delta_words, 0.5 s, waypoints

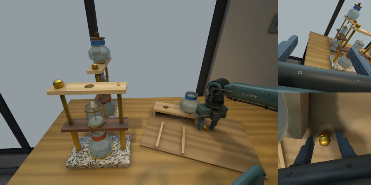R 308 441 472, 0 100 0, 100 0 5, 48. L -417 194 106, 8 7 99, 98 -16 -7, 110. Base. Head -28 29. Camera 463, 0 48 88, 100 0 0

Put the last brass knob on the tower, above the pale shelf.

R right 0 close 48 L right 0 E501500
